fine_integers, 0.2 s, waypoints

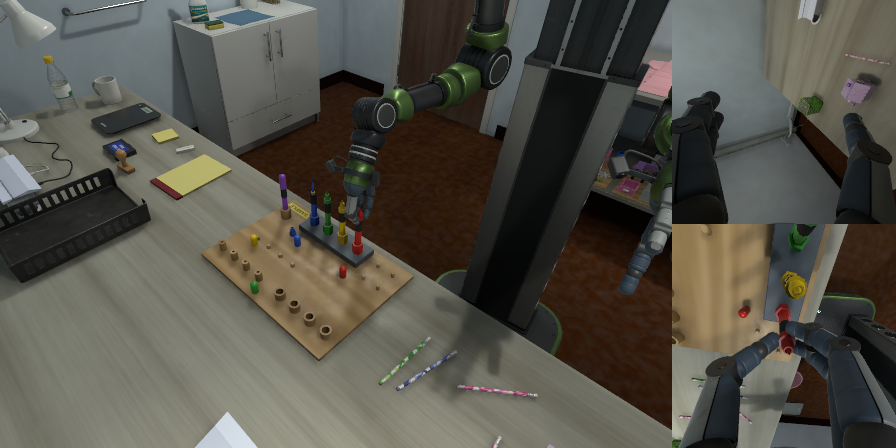R 405 -283 145, -2 0 -100, -99 -16 2, 7, tips 0 -12 145, 12 10 146, -12 13 147. L 546 223 406, 86 0 -51, -51 0 -86, 126, tips 0 75 145, 12 -74 147, -12 -74 147. Base. Camera 1047 142 775, -60 -46 -65, -60 80 -1
40486,-28268,14472,23854,-20277,-236,660,0,-1213,14513,1152,1044,14643,-1152,1269,14686,54560,22259,40551,-15946,15921,-9040,12610,0,7518,14543,1151,-7408,14654,-1152,-7408,14654,0,0,0

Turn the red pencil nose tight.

40690,-28269,14519,22451,-21924,-53,504,0,-1268,14516,1152,1046,14645,-1151,1272,14688,54543,22224,40575,-15940,15921,-9037,12610,0,7519,14542,1151,-7410,14652,-1151,-7410,14652,20,-1,-1
